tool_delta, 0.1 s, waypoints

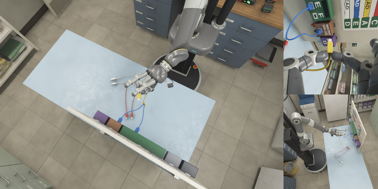R -56 802 269, -71 34 -62, -36 -93 -11, 5, tips 0 -17 158, 30 99 174, 0 11 160, -30 100 174. Base. Camera 1162, -6 95 31, 100 6 0

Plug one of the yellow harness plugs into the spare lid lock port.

R542493497489493498495t500504497i500498501m500492496r500498501 B500500500
